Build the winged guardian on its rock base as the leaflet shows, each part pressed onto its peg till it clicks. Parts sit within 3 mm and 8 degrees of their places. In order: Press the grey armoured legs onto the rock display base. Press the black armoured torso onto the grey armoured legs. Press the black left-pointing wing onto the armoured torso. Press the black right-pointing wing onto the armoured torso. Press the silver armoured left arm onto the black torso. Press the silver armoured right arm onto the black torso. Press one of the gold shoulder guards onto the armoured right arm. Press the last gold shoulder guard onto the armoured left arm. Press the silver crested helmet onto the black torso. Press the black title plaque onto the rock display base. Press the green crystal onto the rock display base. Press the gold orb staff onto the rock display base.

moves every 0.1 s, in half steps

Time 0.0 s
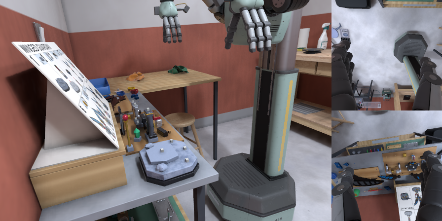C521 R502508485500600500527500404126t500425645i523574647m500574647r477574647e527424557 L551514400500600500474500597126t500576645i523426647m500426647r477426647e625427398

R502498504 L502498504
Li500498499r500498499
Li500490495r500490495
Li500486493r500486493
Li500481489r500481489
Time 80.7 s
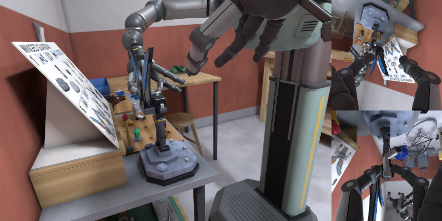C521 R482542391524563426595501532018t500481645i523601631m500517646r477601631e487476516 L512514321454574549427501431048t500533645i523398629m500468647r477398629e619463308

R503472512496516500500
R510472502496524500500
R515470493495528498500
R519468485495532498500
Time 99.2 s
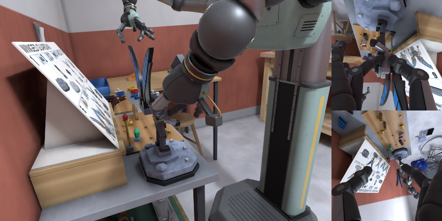C521 R458504494502581441600500502056t500462645i523601631m500536647r477601631e521460572 L494545355460570559416496446006t500513645i523422645m500489646r477416643e597468309

Lt500501500m500499500
hold
Lt500501499
Lm500500499r500501501
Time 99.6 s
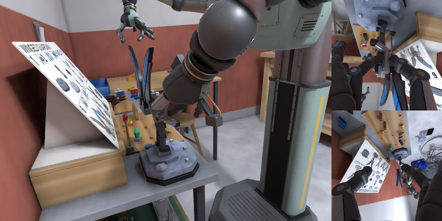C521 R458504494502581441600500502056t500462645i523601631m500536647r477601631e521460572 L494545355459570559416496446010t500515644i523422645m500487646r477416643e597468309

Lt500503500i500496498m500498500r500497498
Lt500504500m500497499
Lt500503500i500496498m500498500
Li500489494r500490493
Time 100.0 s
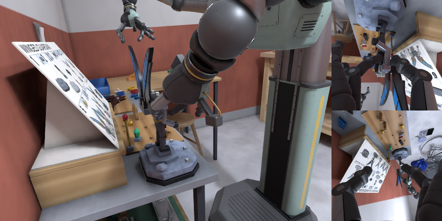C521 R458504494502581441600500502056t500462645i523601631m500536647r477601631e521460572 L494545355459570559416496446016t500518644i523417643m500484646r477416643e597468309

Li500485491m500499501r500485490
Li500485490
Li500489492r500492494
Lt500500501r500496497
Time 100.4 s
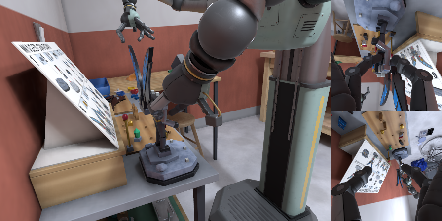C521 R458504494502581441600500502056t500462645i523601631m500536647r477601631e521460572 L494545355459570559416496446017t500518644i523400632m500483647r477404635e597468309

Li500496497r500496497
hold
L504498498i500499499r500496496
L505494496r500496496
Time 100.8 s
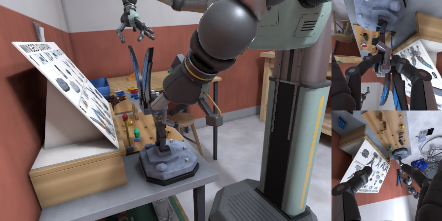C521 R458504494502581441600500502056t500462645i523601631m500536647r477601631e521460572 L495545355460570559416496446017t500518645i523399631m500483647r477402633e597468309

L509486491
L513478485500498500500i500498498r500493494
L516472486499494498500
L512466497498486496500r500496496
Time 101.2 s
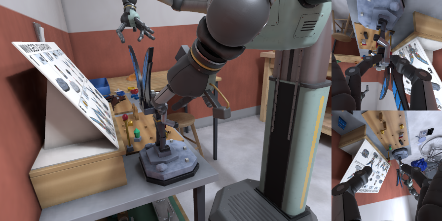C521 R458504494502581441600500502056t500462645i523601631m500536647r477601631e521461572 L497540352458571557418497443017t500518645i523399631m500483647r477397629e601467308

L509464511495478494500
L505462526493470490500r500499499
L500462535493470490500r500498498
L498468538495476494500
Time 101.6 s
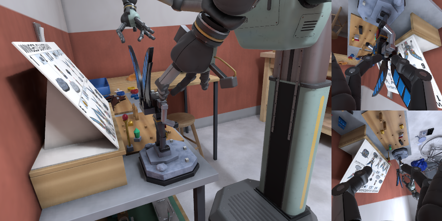C521 R458504494501581441600500502056t500462645i523601631m500536647r477601631e521460572 L497533358452576545431499428017t500518645i523399631m500483647r477400631e604465308

L496476539498484495500r500497497
L497488537r500496496
L497500528r500496496
L500508513
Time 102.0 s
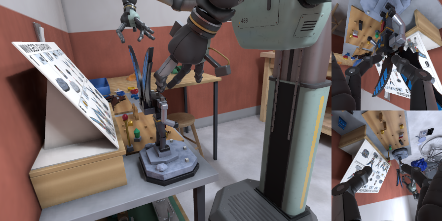C521 R458504494502581441600500502056t500462645i523601631m500536647r477601631e521460572 L495531365452577542435500424017t500518645i523399631m500483647r477400632e601463309

L502508504
hold
hold
hold
L503506501
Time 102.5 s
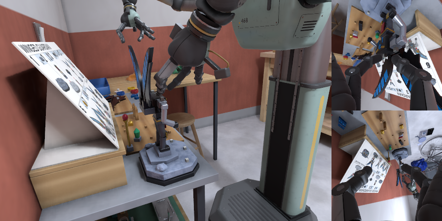C521 R458504494501581441600500502056t500462645i523601631m500536647r477601631e521460572 L496532365452577542434500425017t500518645i523399631m500483647r477400632e600463309

L503514501
L503520501
L503522501
L506528499
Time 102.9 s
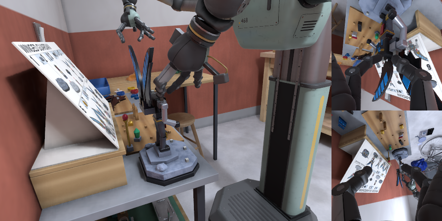C521 R458504494501581441600500502056t500462645i523601631m500536647r477601631e521460572 L495535365451576542434499424016t500518645i523399631m500483647r477400632e600464309

L509536500t500501500
L509538500t500502501e489506500
Lt500503501e486498504
L509524500t500503502
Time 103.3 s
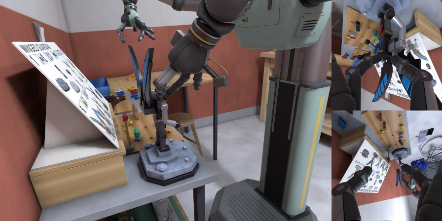C521 R458504494501581441600500502056t500462645i523601631m500536647r477601631e521460572 L495535365449575541435497424015t500517643i523399631m500483647r477400632e600464309

L512512501
L511498500t500504503
L508488499
L506488499
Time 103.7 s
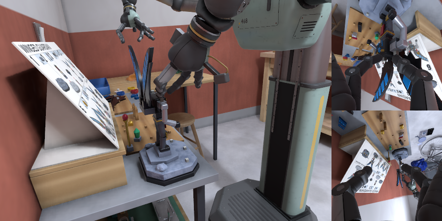C521 R457504494502581441600499502056t500462645i523601631m500536647r477601631e521461572 L495535365452577542434500425019t500520645i523399631m500483647r477400632e600463309

hold
Lt500498500
Lt500498499
L502498499t500499499m500498500
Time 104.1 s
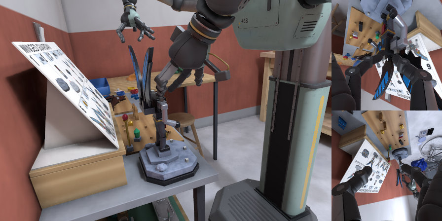C521 R458504494501581441600500502056t500462645i523601631m500536647r477601631e521461572 L496534365452577542434500425018t500520646i523399631m500483647r477400632e600463309

L504492498t500503499m500495500
L506484495t500506500m500493500
L510476493t500506500
L514470496
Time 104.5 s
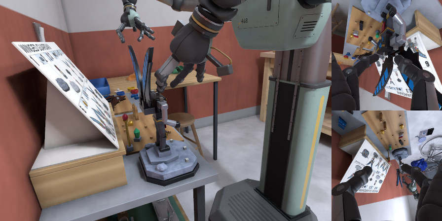C521 R458504494502581441600500502056t500462645i523601631m500536647r477601631e521461572 L497530364452577542434500425030t500524645i523399631m500477647r477400632e602462309

L517480514498504501500
L518496534497506499500
L518512553497508499500
L520522568497512499500
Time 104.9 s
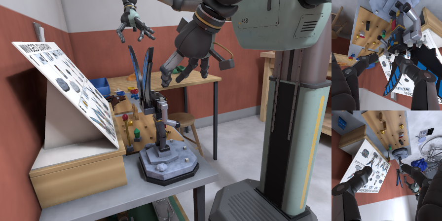C521 R458504494502581441600500502056t500462645i523601631m500536647r477601631e521461572 L500530373454578543431499428032t500526645i523399631m500476647r477400632e601461309

L519528579497514497500
L515532592497516497500e435488516
L511538596497516497500e421488525
L506542596495518498500e413494531
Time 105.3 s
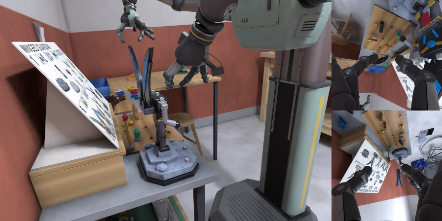C521 R458504494501581441600500502056t500462645i523601631m500536647r477601631e521460572 L502538392462580546423499437032t500526645i523399631m500476647r477400632e588460313

L500544597495518498500e405500539
L493544596497518497500e401506547
L488546594497516497500e401512554
L484544591497516499500e406514560
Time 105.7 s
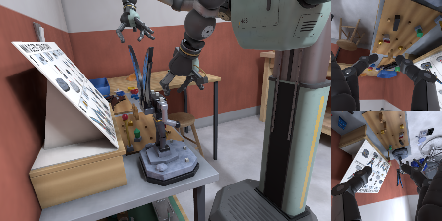C521 R458504494501581441600500502056t500462645i523601631m500536647r477601631e521461572 L500549414469583547415499447032t500526645i523399631m500476647r477400632e567460322

L478548591496518500500
L472548588495518498500
L467548583497516497500
L465548577497514499500e431526580
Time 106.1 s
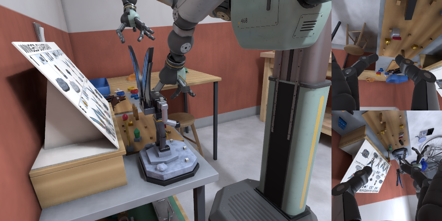C521 R458504494501581441600500502056t500462645i523601631m500536647r477601631e521461572 L493559432477585548409499459032t500526645i523399631m500476647r477400632e548466338

L466544566497512499500
L470538555497512499500
L475532542498508501500
L481526531498506501500
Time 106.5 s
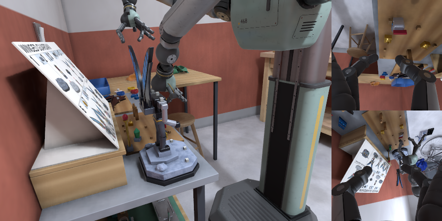C521 R458504494502581441600500502056t500462645i523601631m500536647r477601631e521461572 L486568444482586548406499466032t500526645i523399631m500476647r477400632e537471352

L492520517
L499514507
hold
hold
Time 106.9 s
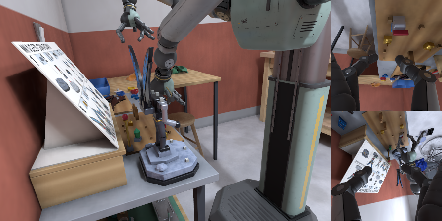C521 R458504494502581441600500502056t500462645i523601631m500536647r477601631e521461572 L485571445482586548406499467032t500526645i523399631m500476647r477400632e535473356

L502498499
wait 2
L503502501
L501508502
L500518504
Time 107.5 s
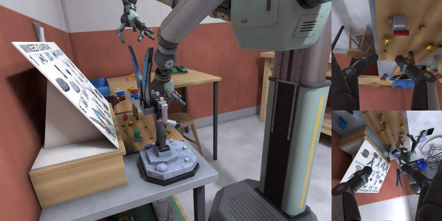C521 R458504494502581441600500502056t500462645i523601631m500536647r477601631e521461572 L485572446482586548406499467032t500526645i523399631m500476647r477400632e535474356

L499528507499500498500
L498538510
L497542512
L499540512
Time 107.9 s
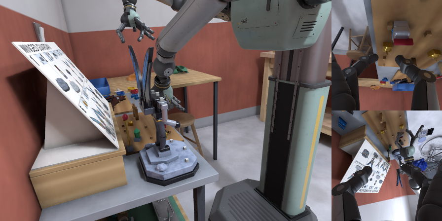C521 R458504494502581441600500502056t500462645i523601631m500536647r477601631e521461572 L483580448483586547406500467032t500526645i523399631m500476647r477400632e533480360

L500530509
L501520506
L499512503
L500506500
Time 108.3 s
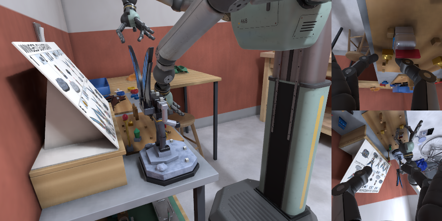C521 R458504494502581441600500502056t500462645i523601631m500536647r477601631e521461572 L483585450483586548406500467032t500526645i523399631m500476647r477400632e532484362

hold
hold
hold
L504500498503502503500t500496500i500498498m500504500r500497497
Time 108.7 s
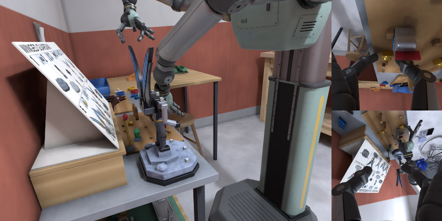C521 R458504494502581441600500502056t500462645i523601631m500536647r477601631e521461572 L483586450483586547406500467032t500526645i523399631m500476647r477400632e532484363

L504504498506502504500t500494500m500505500
Lm500505500
Lt500494500i500498498m500505500r500497497
Lt500494500m500505500
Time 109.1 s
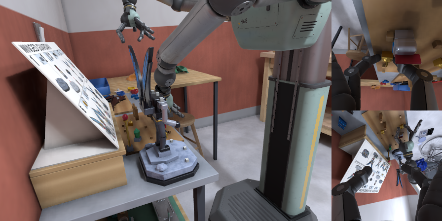C521 R458504494502581441600500502056t500462645i523601631m500536647r477601631e521461572 L483586450482585550405499467020t500520645i523400631m500482647r477401632e533485361

Lt500494500m500505500
Lt500493497i500498498m500510496r500497497
Lt500479490i500501500m500531483r500499499
Lt500468481i500503503m500545468r500502502
